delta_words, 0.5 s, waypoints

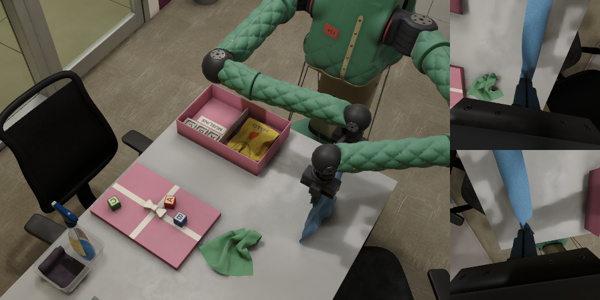R 413 1343 1010, 0 100 0, -83 0 56, 2. L 298 1329 840, 0 100 0, 83 0 -56, 2. Base. Camera 2324, 1 79 61, 100 -1 0

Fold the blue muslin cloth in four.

R left 28 down 29 away 19 tipaway 0 close 2 L left 28 down 30 away 20 tipaway 0 close 2 B500500500
